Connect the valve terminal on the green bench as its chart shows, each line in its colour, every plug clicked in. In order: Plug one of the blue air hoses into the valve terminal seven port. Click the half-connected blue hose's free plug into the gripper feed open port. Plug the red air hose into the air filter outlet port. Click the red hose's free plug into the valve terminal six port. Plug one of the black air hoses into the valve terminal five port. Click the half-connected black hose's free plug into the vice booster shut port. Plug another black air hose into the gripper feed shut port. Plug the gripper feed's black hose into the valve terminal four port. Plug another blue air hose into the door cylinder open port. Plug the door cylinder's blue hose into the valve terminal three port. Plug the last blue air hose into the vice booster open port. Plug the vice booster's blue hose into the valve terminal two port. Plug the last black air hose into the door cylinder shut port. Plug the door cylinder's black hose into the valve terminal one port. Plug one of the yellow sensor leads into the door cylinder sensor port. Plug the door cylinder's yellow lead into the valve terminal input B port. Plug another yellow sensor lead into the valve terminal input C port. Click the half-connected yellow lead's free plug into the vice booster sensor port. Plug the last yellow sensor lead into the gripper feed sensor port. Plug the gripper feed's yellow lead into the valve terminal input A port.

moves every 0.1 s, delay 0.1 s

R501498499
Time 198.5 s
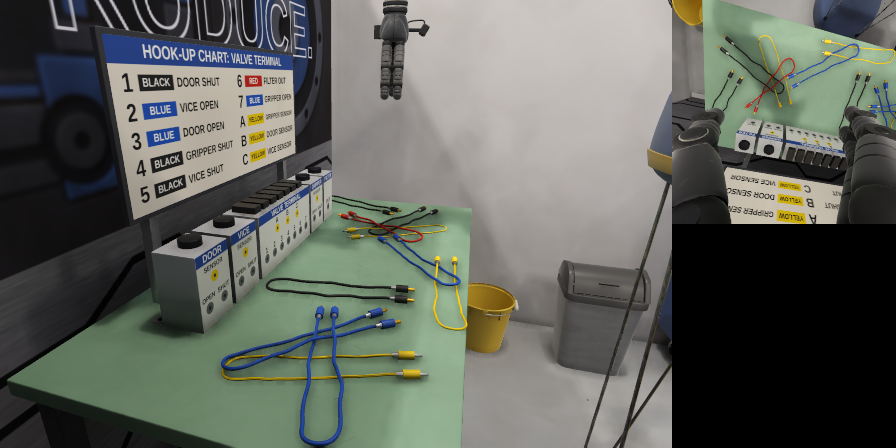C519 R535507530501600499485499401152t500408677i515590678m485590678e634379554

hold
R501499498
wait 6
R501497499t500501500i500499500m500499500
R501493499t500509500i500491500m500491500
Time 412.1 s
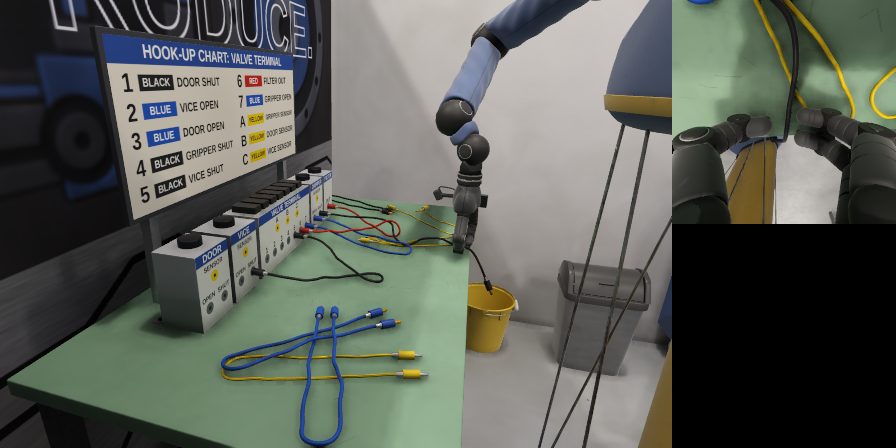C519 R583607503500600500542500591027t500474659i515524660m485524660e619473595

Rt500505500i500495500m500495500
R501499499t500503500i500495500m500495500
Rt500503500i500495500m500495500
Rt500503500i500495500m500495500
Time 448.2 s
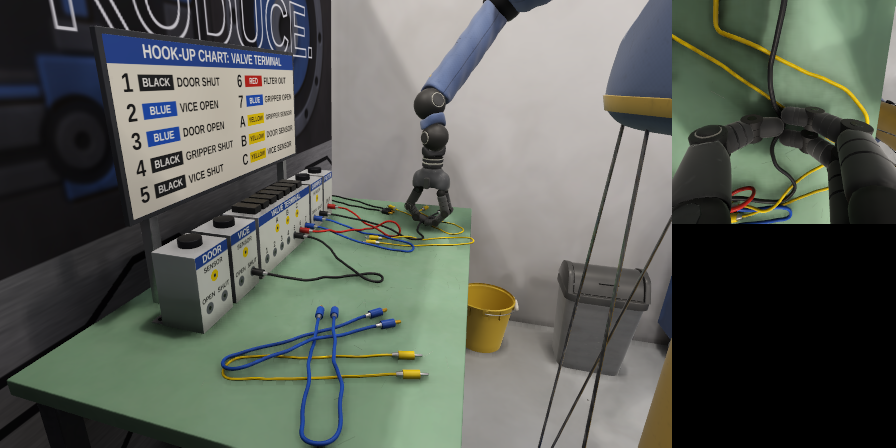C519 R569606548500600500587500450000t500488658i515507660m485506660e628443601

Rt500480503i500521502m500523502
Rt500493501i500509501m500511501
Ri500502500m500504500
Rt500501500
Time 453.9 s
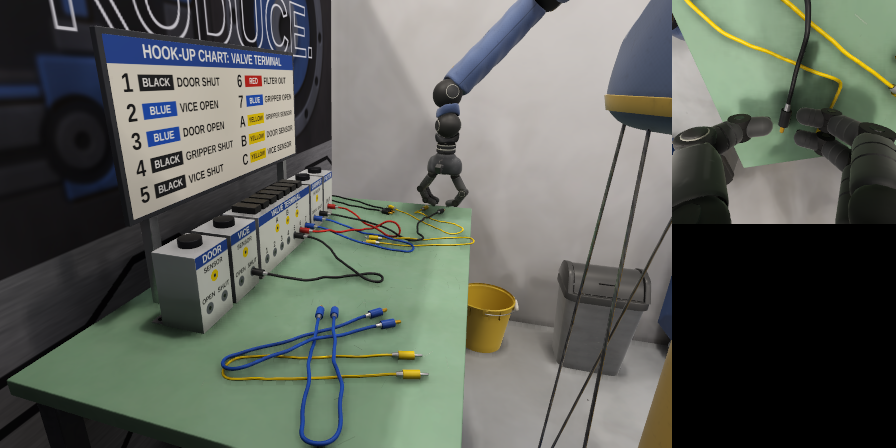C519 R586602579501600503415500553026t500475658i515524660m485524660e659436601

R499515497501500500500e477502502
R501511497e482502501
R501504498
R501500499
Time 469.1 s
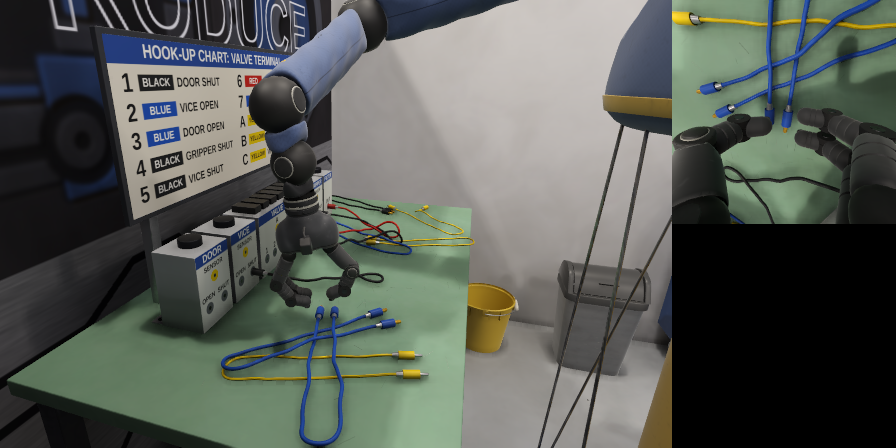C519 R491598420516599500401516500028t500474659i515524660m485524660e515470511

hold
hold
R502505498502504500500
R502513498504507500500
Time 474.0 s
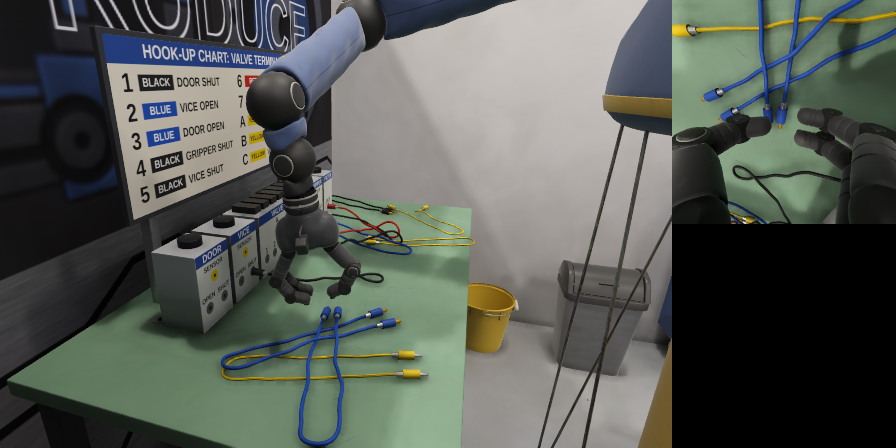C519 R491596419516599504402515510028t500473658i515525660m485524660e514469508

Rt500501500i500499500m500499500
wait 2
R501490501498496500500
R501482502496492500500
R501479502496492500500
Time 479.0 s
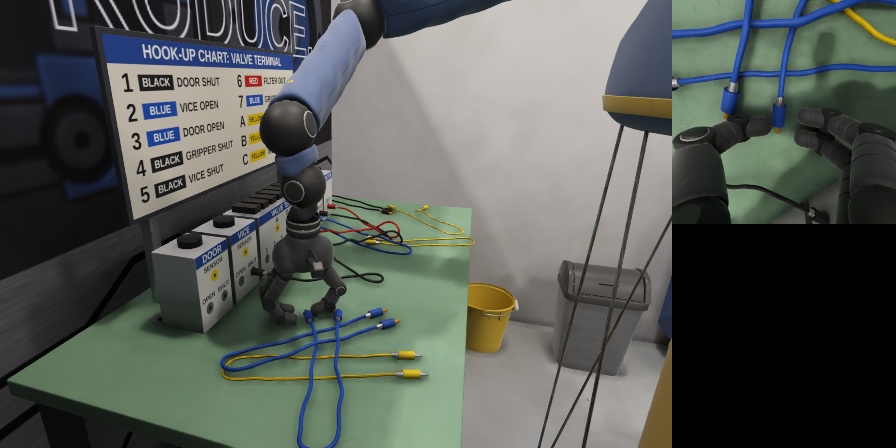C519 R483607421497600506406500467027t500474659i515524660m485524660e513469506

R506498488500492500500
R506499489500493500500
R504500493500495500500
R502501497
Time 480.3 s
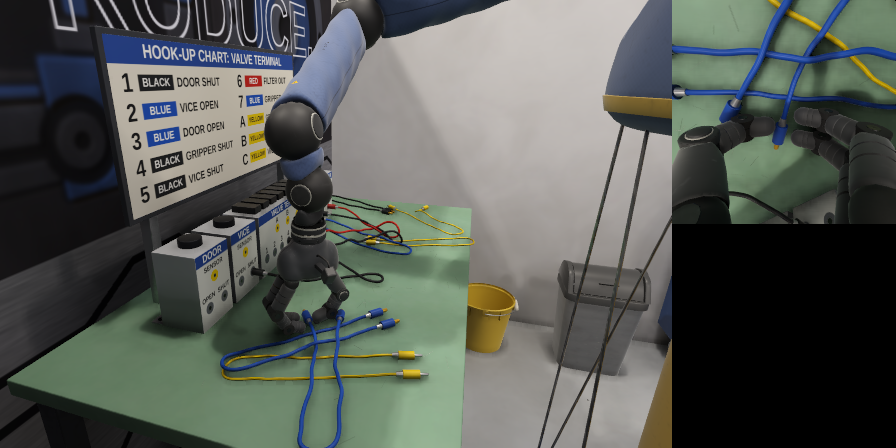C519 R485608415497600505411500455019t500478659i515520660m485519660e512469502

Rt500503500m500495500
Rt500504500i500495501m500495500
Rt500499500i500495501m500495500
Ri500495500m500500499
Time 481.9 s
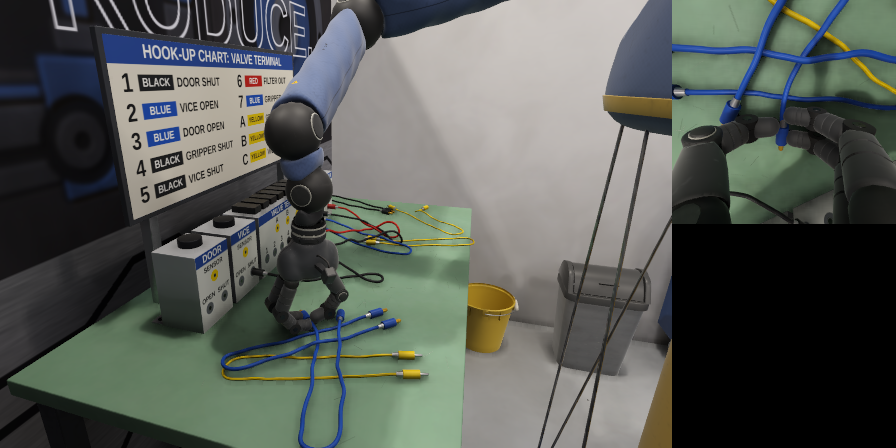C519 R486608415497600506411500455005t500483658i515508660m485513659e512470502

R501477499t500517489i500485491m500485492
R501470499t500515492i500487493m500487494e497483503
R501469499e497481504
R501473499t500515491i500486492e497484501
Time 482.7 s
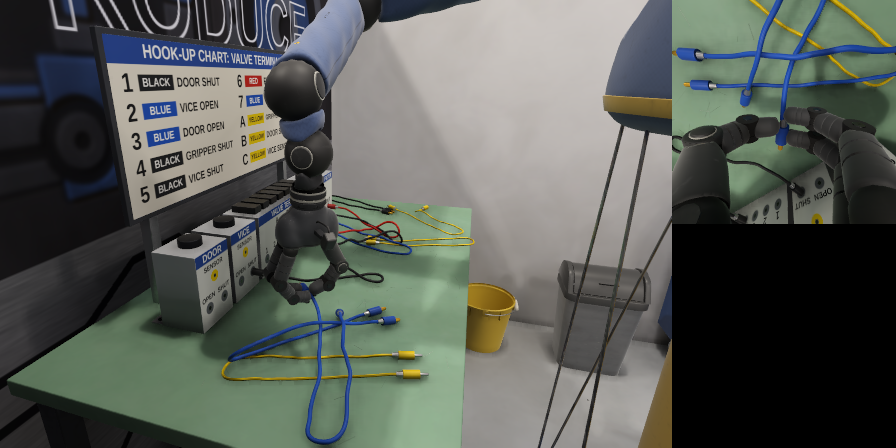C519 R485593415497600506411500455005t500483658i515509661m485513660e511460505

Ri500481488
hold
hold
hold
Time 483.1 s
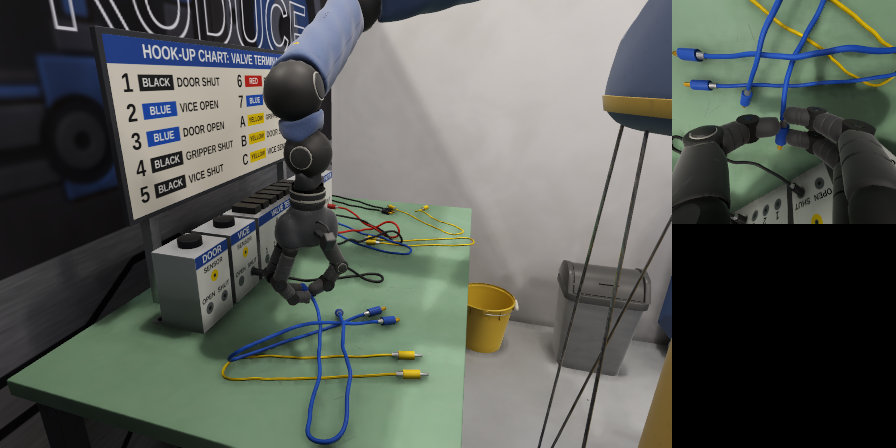C519 R485593415497600506411500455004t500484658i515508661m485513660e511460505

hold
hold
hold
hold
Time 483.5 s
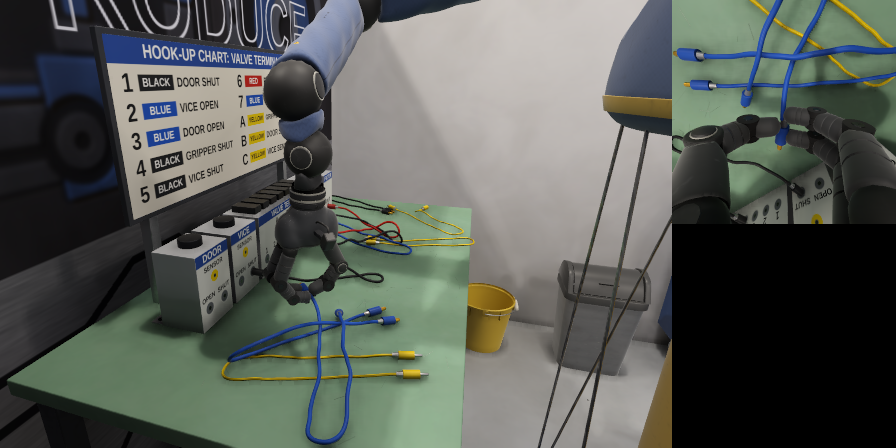C519 R485593415497600506411500455004t500484658i515508661m485513660e511460505

hold
hold
hold
hold
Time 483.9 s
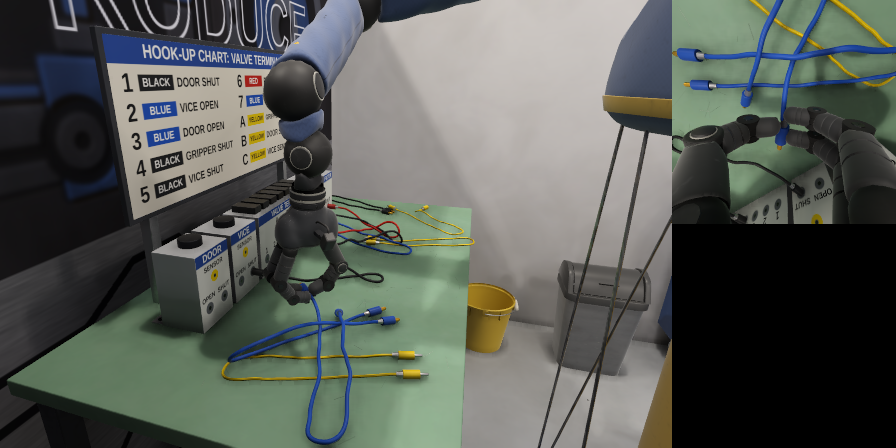C519 R485593415497600506411500455004t500484658i515509661m485513660e511460505

hold
hold
hold
hold
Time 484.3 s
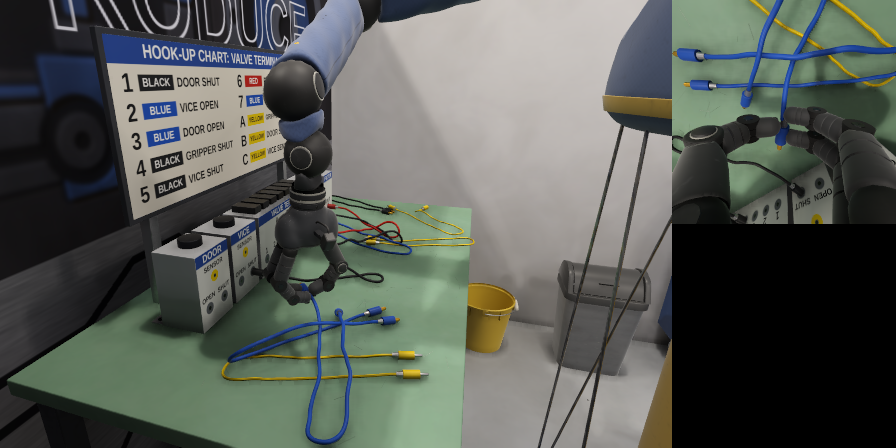C519 R485593415497600506411500455004t500484658i515509661m485513660e511460505

hold
hold
hold
R492496499500494500500
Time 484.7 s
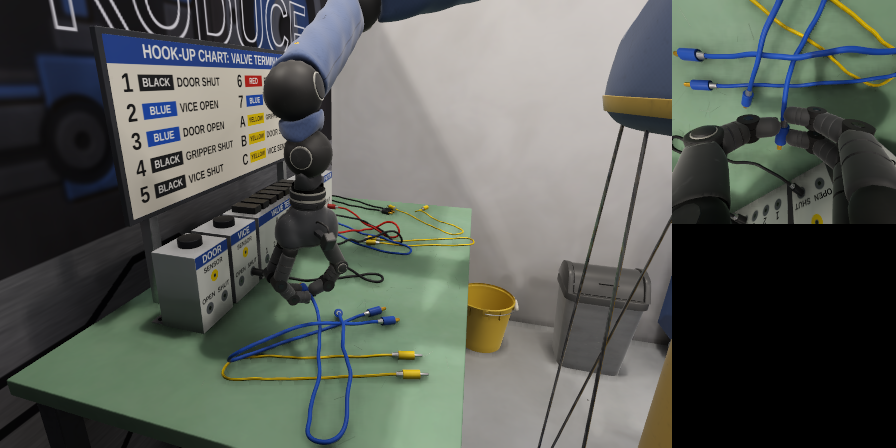C519 R485593415497600506411500455004t500484658i515509661m485513660e511460505

R481494500500486500500
R469491498501475500500
R464489495501466501500e493482486
R463488486501460501500e491478479
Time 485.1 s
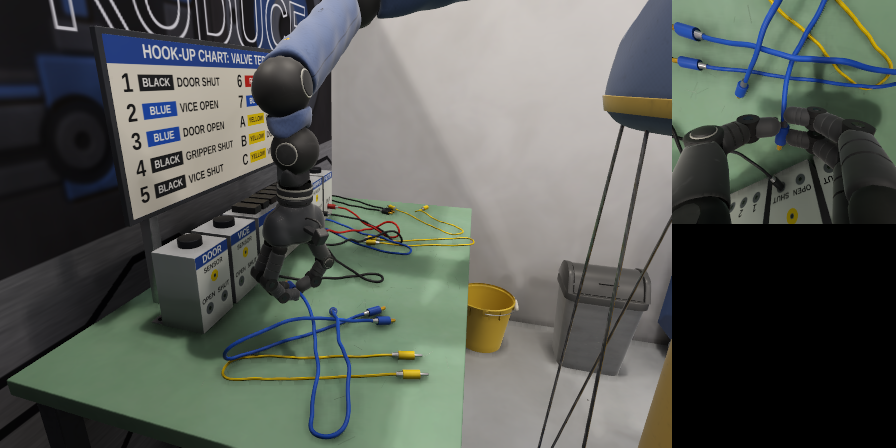C519 R478591415496600506422500438004t500484658i515508661m485513660e510457503

R467491479500460501500
R473502480500469501500
R478514487500479501500
R481524495500490501500
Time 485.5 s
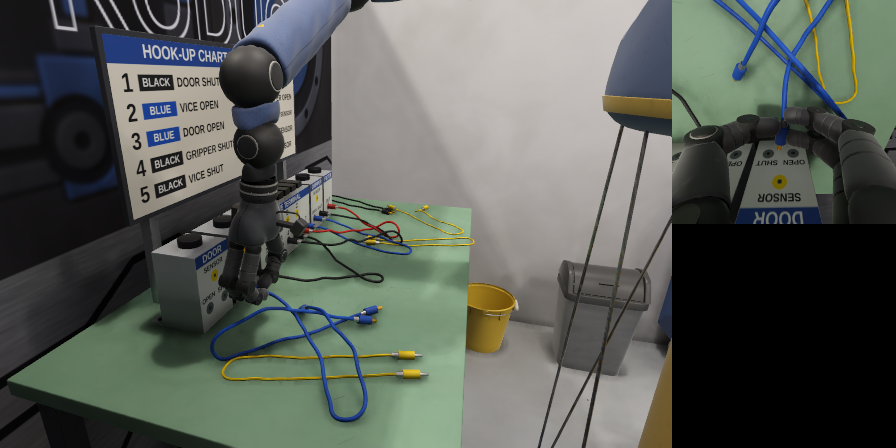C519 R465589410493600503460500408004t500484658i515508661m485513660e506450494

R484525501500497501500
R486518504e500513491
R488508505e500505495
R493502502
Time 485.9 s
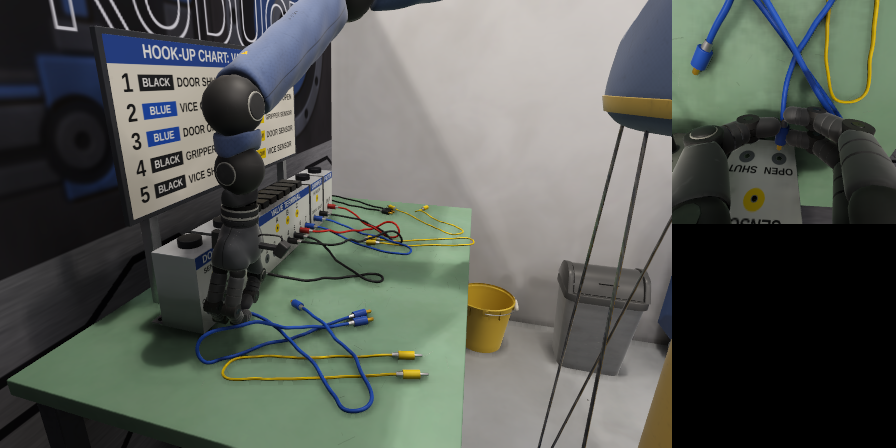C519 R455599409492600502473500404004t500484658i515508661m485513660e506456488

Rt500519488i500482489m500483490
R501498499t500516490i500485491m500486492
hold
hold
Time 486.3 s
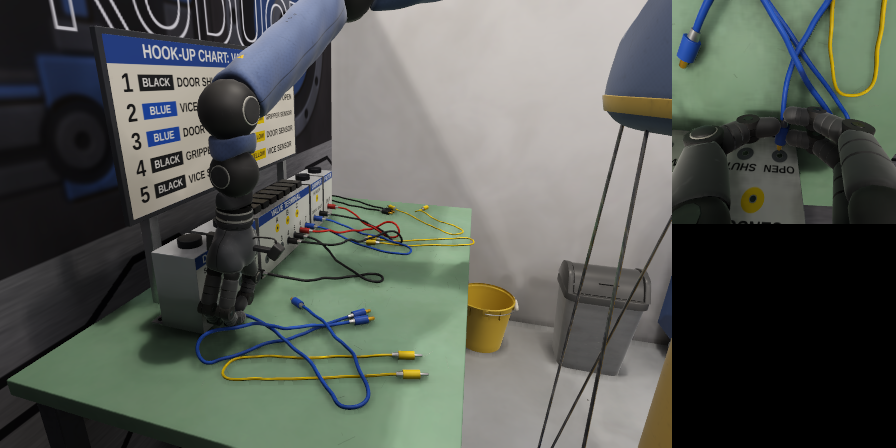C519 R453600409492600502473500404004t500484658i515508661m485513660e506456488

hold
hold
hold
hold
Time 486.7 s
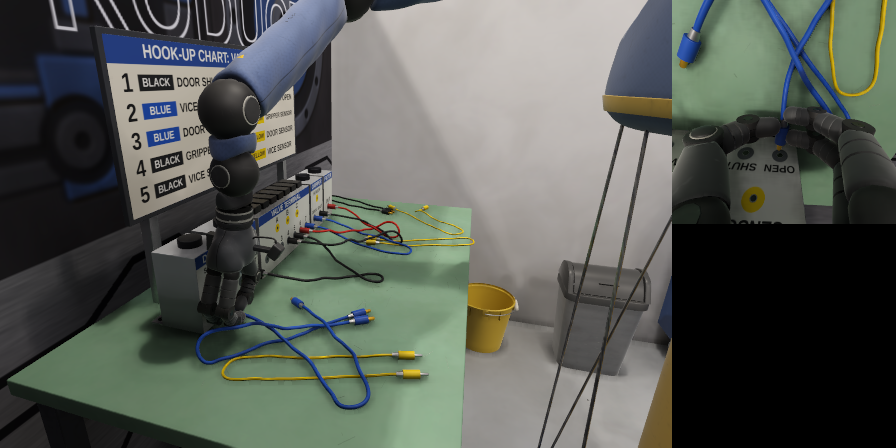C519 R453600409492600502473500404004t500484658i515508661m485513660e506456488

hold
hold
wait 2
R499496500500497500500
R497494500500495500500
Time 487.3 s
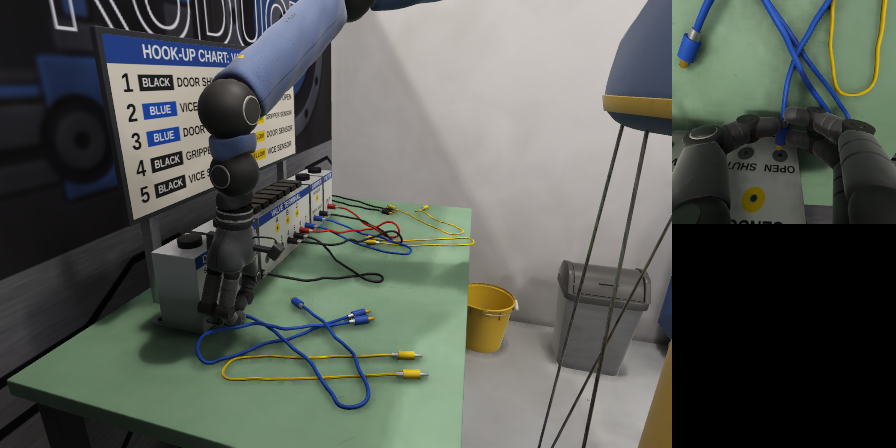C519 R453600409492600502473500404004t500484658i515508661m485513660e506456488

R497495500500496500500
R498499500
R498500500
R497500500
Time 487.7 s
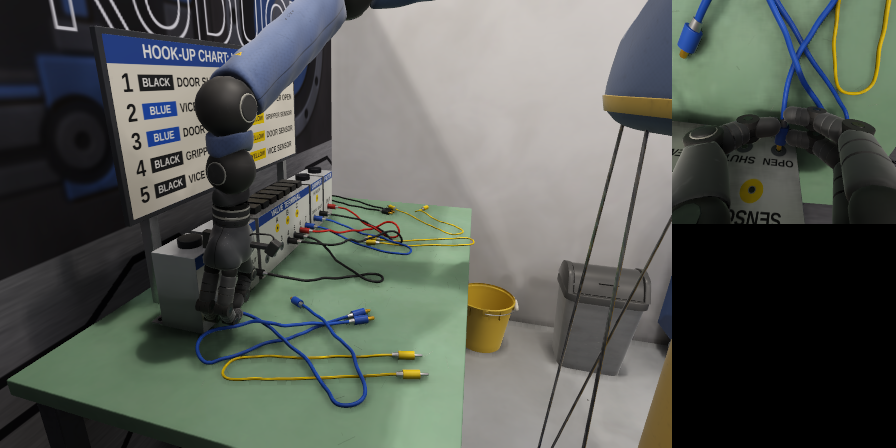C519 R452599410492600501477500403004t500484658i515508661m485513660e505455488

R497499500
R498499500
R497498500
R497498501t500517490i500484491m500485492
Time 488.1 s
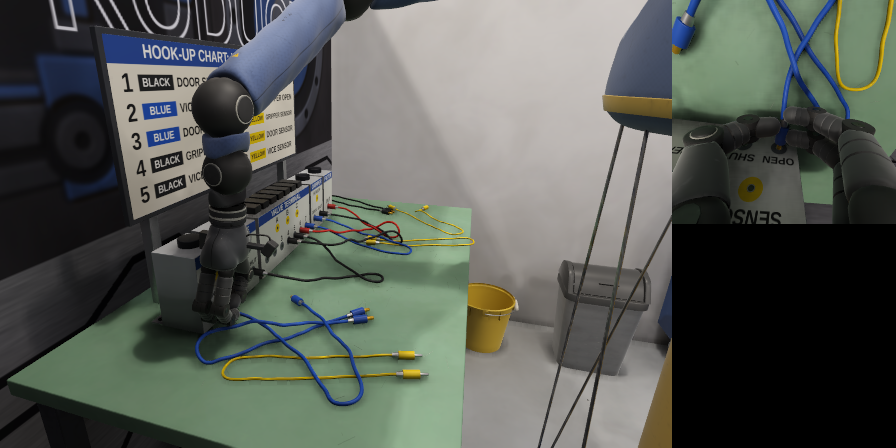C519 R450600410492600501477500403004t500484658i515508661m485513660e505455488

R497498501
Rt500519488i500482489m500483490
Rt500521486i500481488m500482489
Rt500522485i500480487m500481488
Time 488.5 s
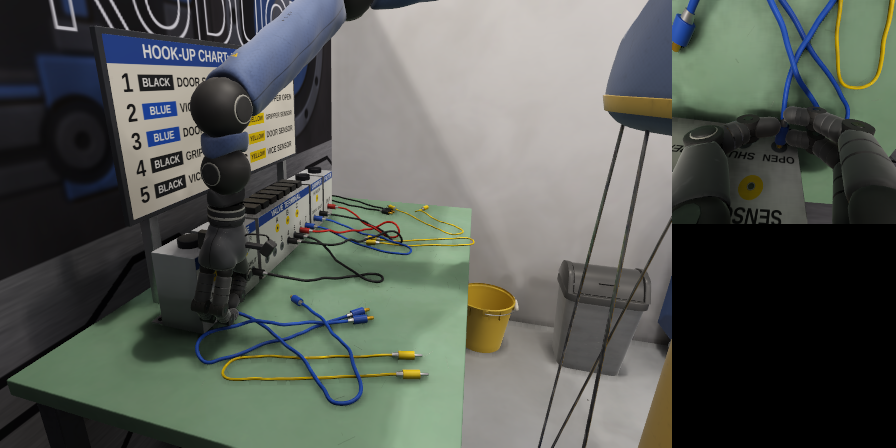C519 R450599410492600501478500403004t500484658i515508661m485513661e505455487

hold
R495498501
R492498502
R492498502
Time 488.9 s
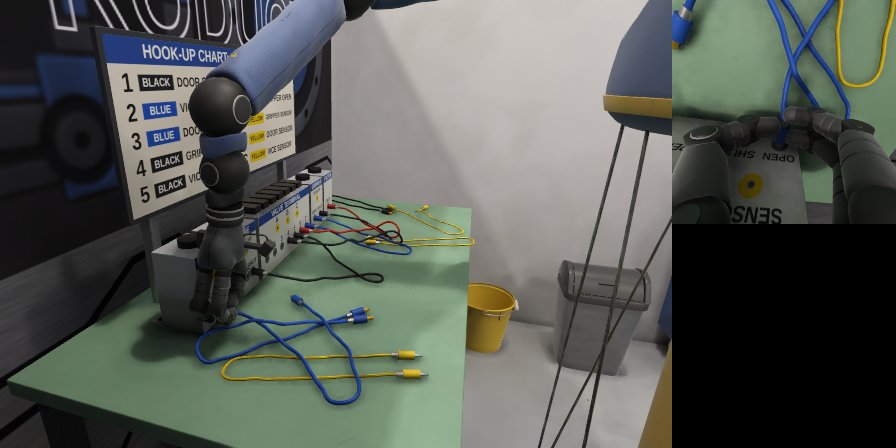C519 R449600410492600501478500403003t500484658i515508661m485512660e505456487

R491498503
R490498503
R491498503
R493498502
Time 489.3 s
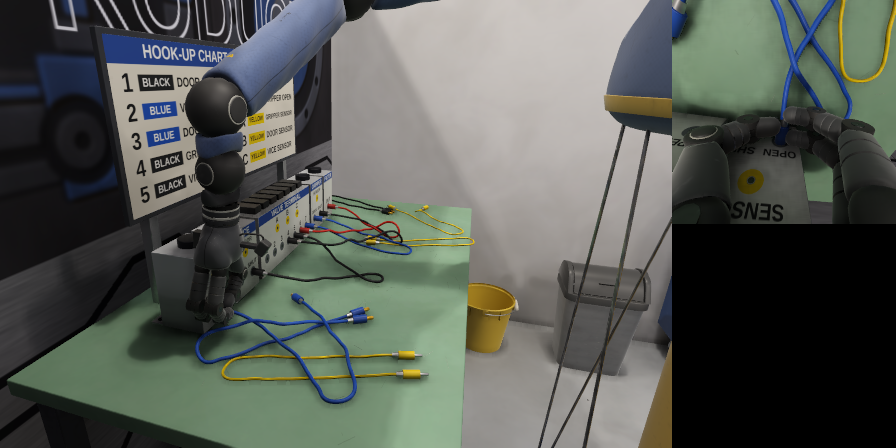C519 R447600411492600501478500403003t500484658i515508661m485512660e505456487

hold
R497498500
R500498499
R501498499
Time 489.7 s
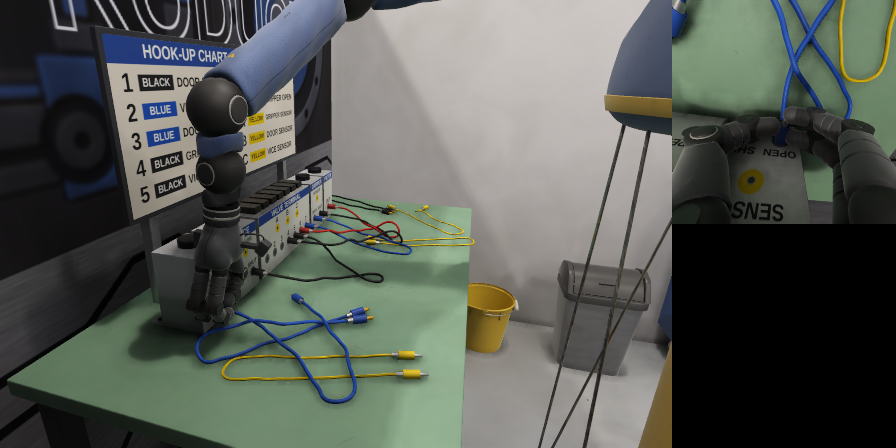C519 R448600411492600501478500403003t500484658i515508661m485512660e505456487

hold
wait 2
Rt500519487i500483489m500484490
Rt500508494i500496494m500494495
Rt500495499i500511498m500507499
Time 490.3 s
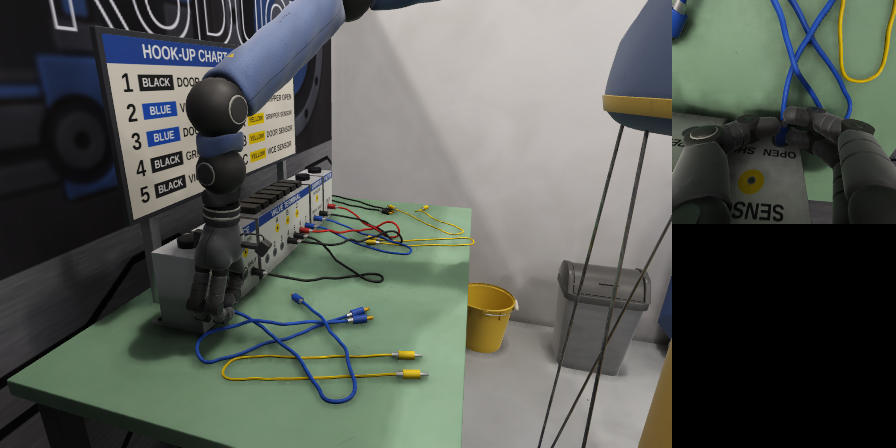C519 R448599411492600501478500403003t500484658i515508661m485512660e505456487

Rt500490501i500515499m500511500
Rt500490501i500515499m500512500
Rt500492501i500509501m500508501
Rt500498500i500503500m500503500
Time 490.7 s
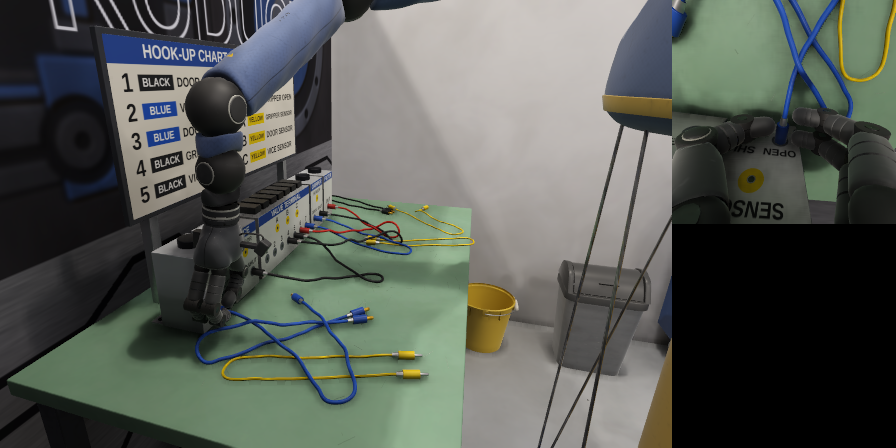C519 R447599411492600501477499403023t500476659i515521659m485522660e505456487

Ri500500501
hold
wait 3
R503493499
R505482498
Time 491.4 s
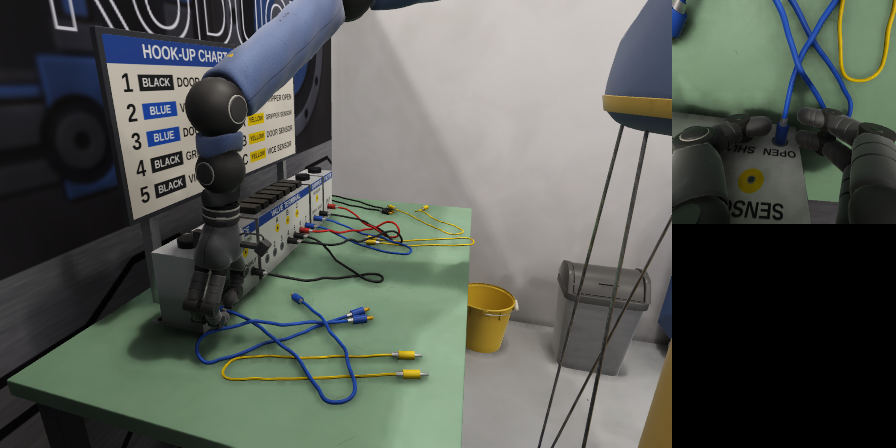C519 R447599411492600501477499403028t500474659i515525660m485525660e505456487

R513473500500503499500e499484507
R524469506500508499500
R537475517499517498500
R547488532499527496500e512502545
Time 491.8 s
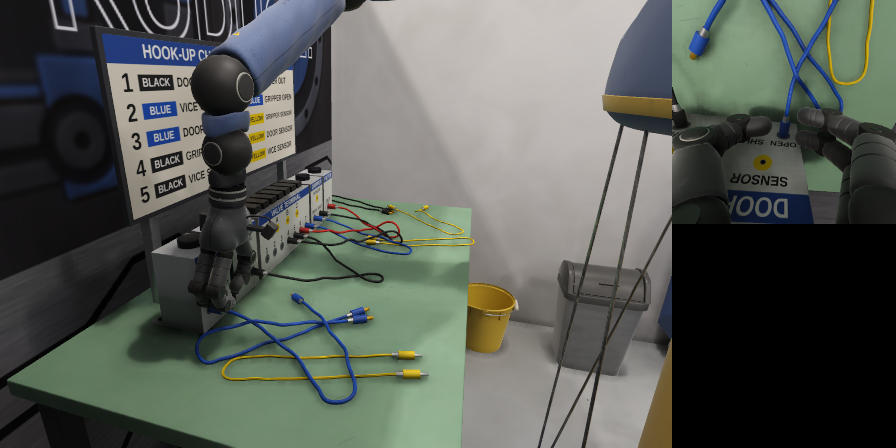C519 R451592411492600502474500403028t500474659i515525660m485525660e506449492

R551498541498533495500
R550502543498533496500
R543508536498527496500
R531519524498518497500e515517529
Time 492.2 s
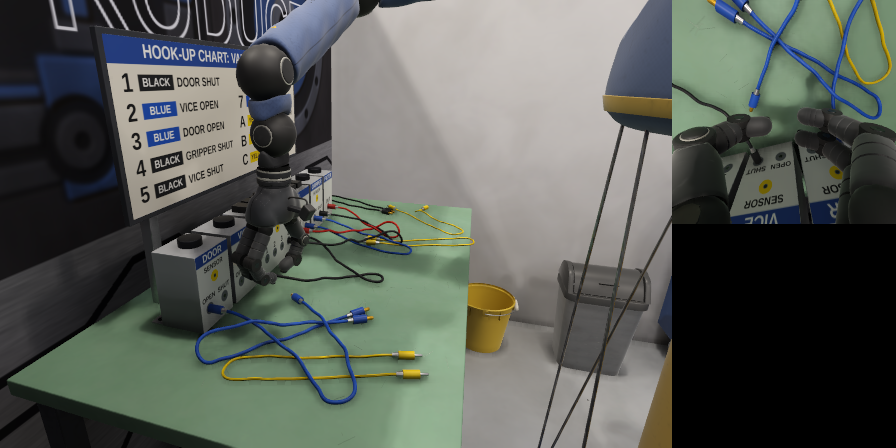C519 R473587427497600501435499424028t500474659i515525660m485525660e513451514

R518523512499509498500
R508521504500503499500
R503514500
hold
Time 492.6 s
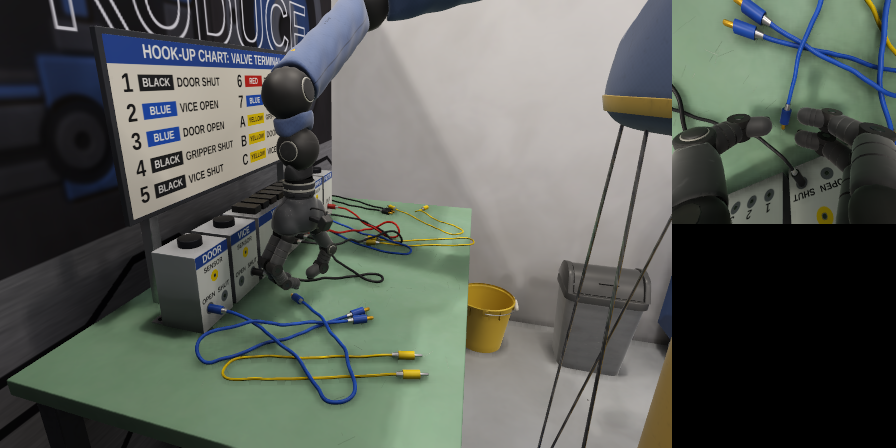C519 R481596434500600500423500436028t500474659i515525660m485525660e517458522

hold
R501498500
hold
R501503498
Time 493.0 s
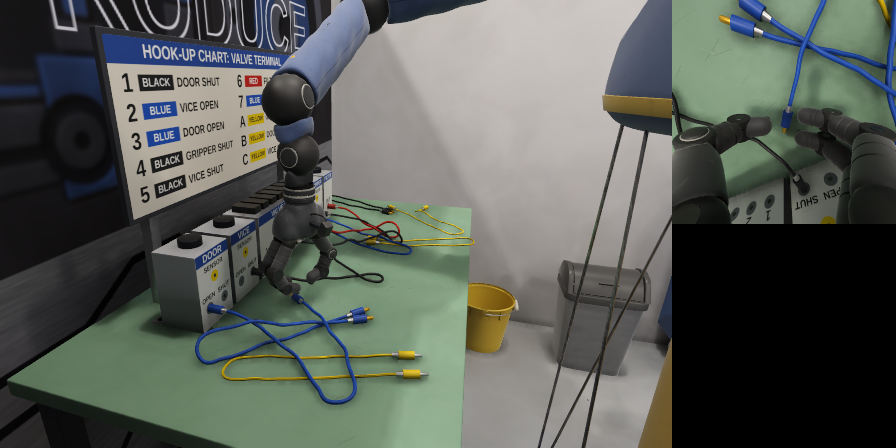C519 R482598434500600500423500436028t500474659i515525660m485525660e518459522

R500509497498498498500
R500515496
R500518497498498498500
R502517498
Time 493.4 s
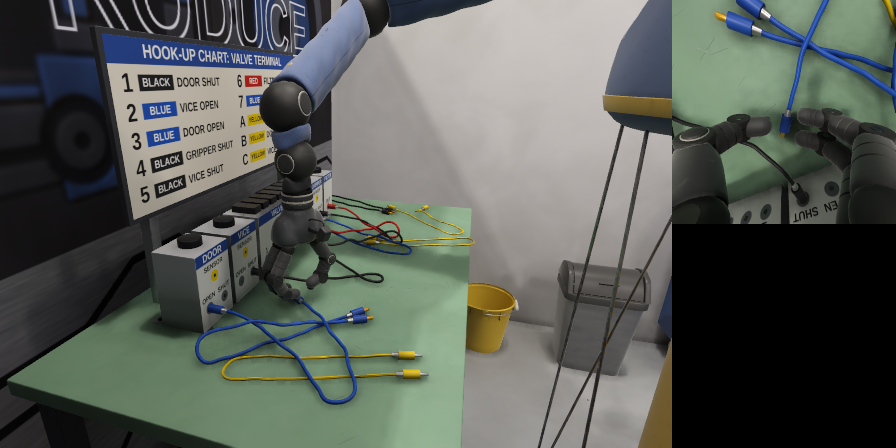C519 R481602433502600498424500435028t500474659i515525660m485525660e518462521

R502513499
R501506499
R501502499
hold
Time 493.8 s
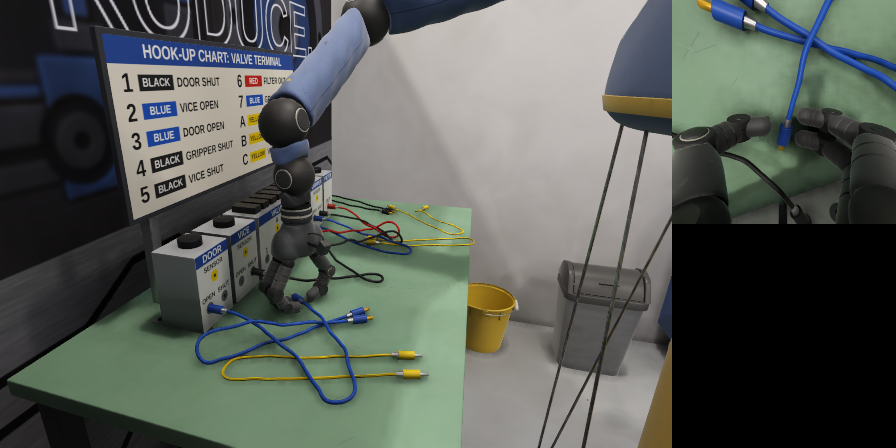C519 R481608433503600497425500434028t500474659i515525660m485524660e518466520

Rm500500501
hold
R501498500t500505500i500495500m500496501
R501497500e499496500
R500496500i500495500m500495500
Rt500503500i500495500m500495500
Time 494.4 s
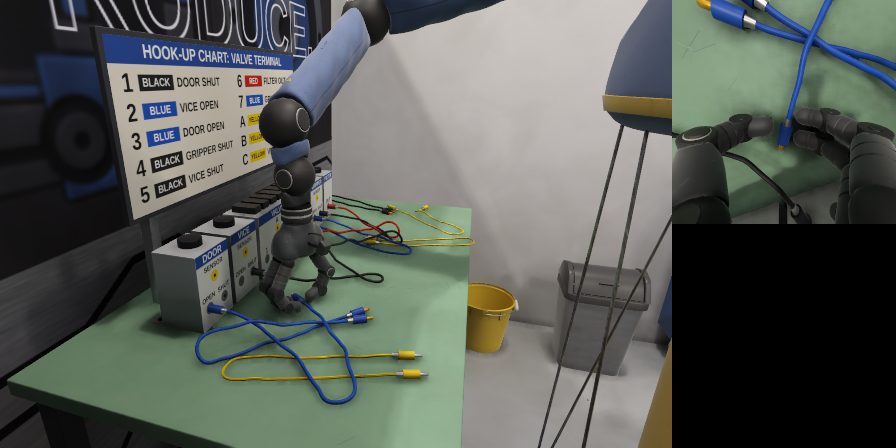C519 R481608433503600497425500434021t500478659i515521660m485522660e518465520

Rt500503500i500495500m500495500
Rt500503500i500495500m500495500
Rt500503500i500494500m500495500
Rt500504500i500494500m500495500
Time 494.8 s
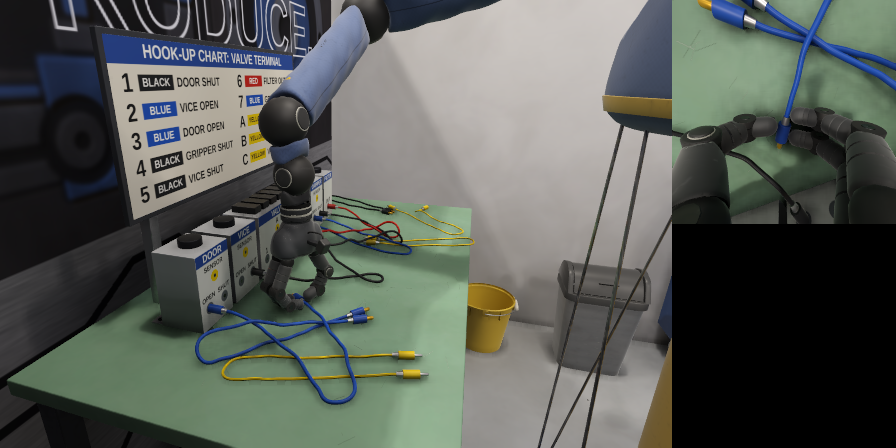C519 R481607433503600497425500434012t500481659i515516660m485516660e518464520

Rt500499500i500494500m500499500
Rt500504497i500496497m500496498
Rt500513492i500489493m500489494
Rt500522487i500483489m500483490
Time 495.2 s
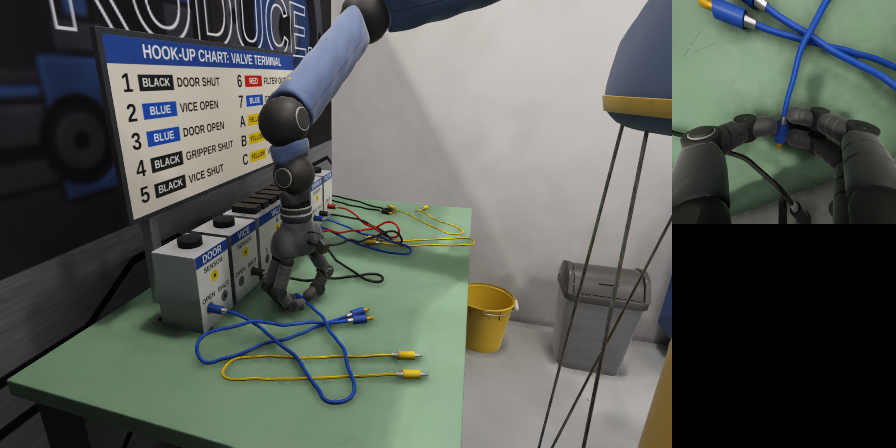C519 R481607433503600497425500434010t500481659i515512661m485514661e518464520

Rt500522486i500482489m500482489
hold
Rt500521486m500482489
hold
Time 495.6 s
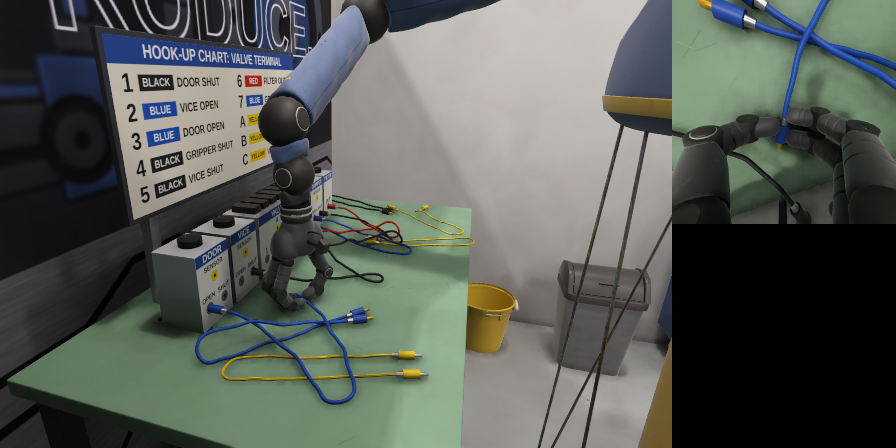C519 R481607433503600497425500434006t500484658i515512660m485513660e518464520

R501496499
R501492499
R501484500
R501474500
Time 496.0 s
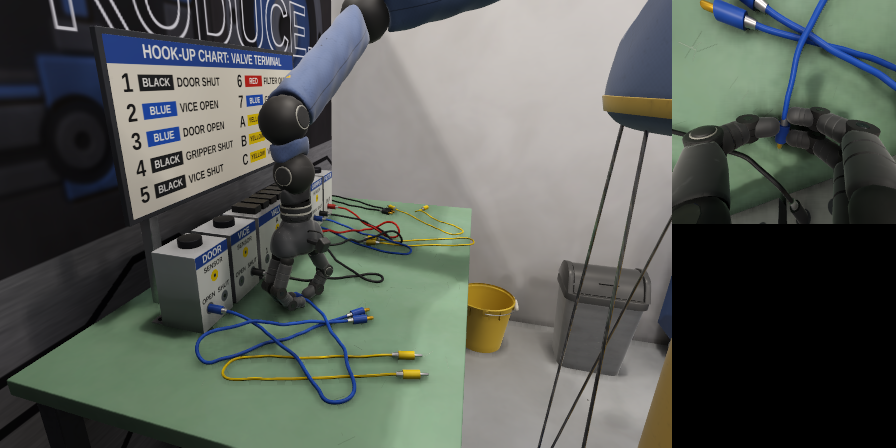C519 R481606433503600497425500434006t500484658i515512660m485513660e518464520

R501468499
R502469498
R501477499e499487503
R501489499
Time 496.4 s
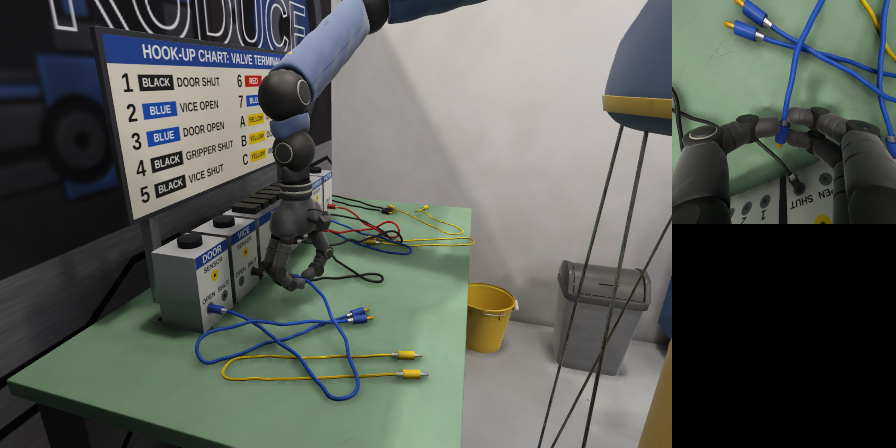C519 R481594433502600497425500434006t500484658i515512660m485513660e518458523

hold
hold
hold
hold
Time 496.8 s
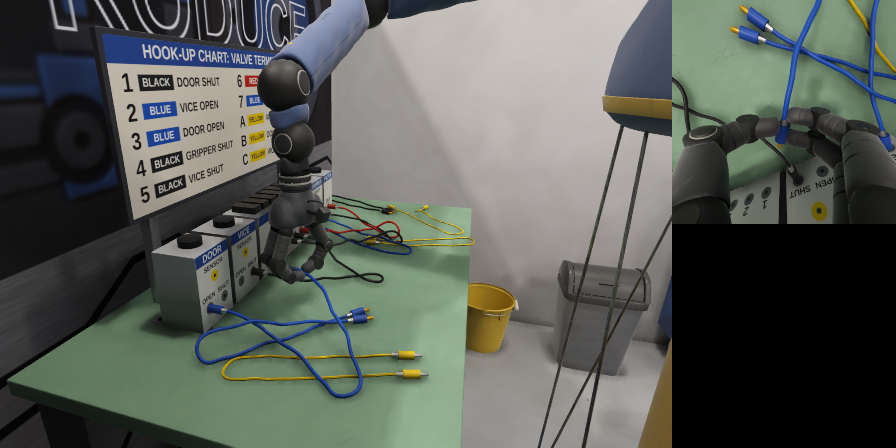C519 R481592433503600497425500434006t500484658i515512660m485513660e518456523

hold
hold
R502488501500499500500
R504476503501498500500
R506462507502496499500
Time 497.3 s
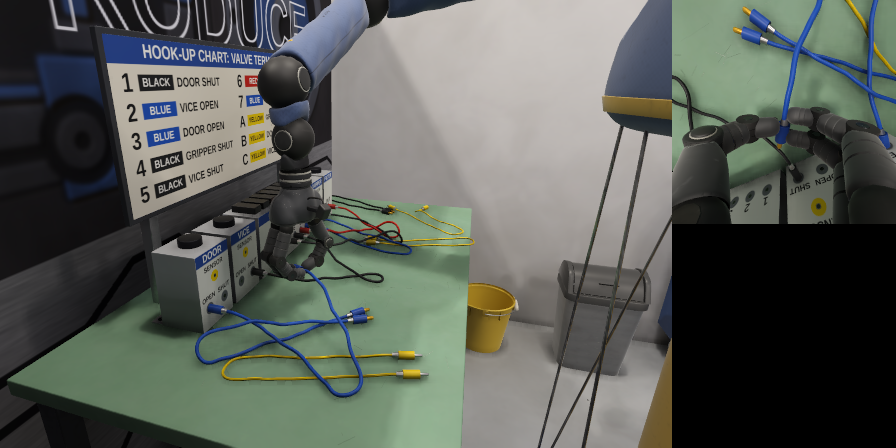C519 R481589434503600497425500433006t500484658i515512660m485513660e518455524

R509454511503494498500e501471508
R511448517504493498500e504464513
R513448523504492498500e505463515
R516453529505490497500
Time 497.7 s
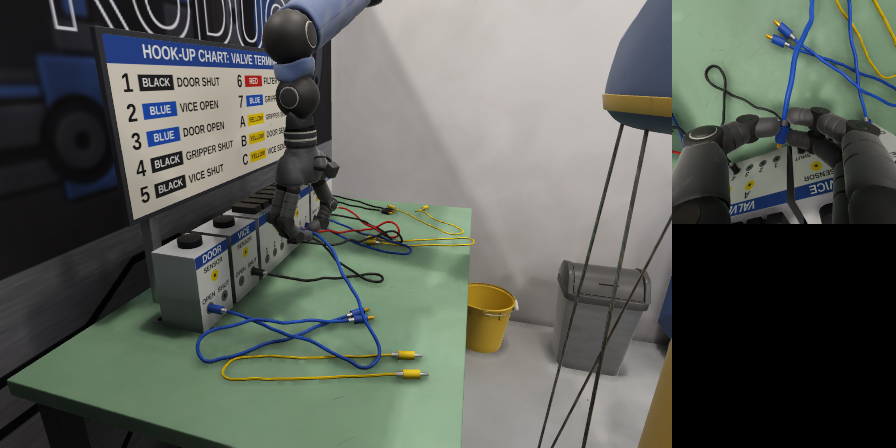C519 R485570440504600501431504427006t500484658i515512660m485513660e519443529

R518458535506489497500
R519465541506490497500
R520475546507490497500e516475524
R522486549507489497500e514467517
